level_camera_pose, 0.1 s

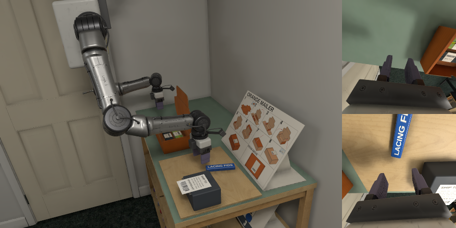R 66 630 920, 0 100 1, 40 1 -92, 58. L -136 603 1469, 0 100 0, 26 0 -97, 32. Base. Camera 727, -4 41 91, 99 10 0
R516658480500600501540501408058 L466651617500600500526500403032 B500500500

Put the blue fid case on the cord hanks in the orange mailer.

R529660481501600500515500401058
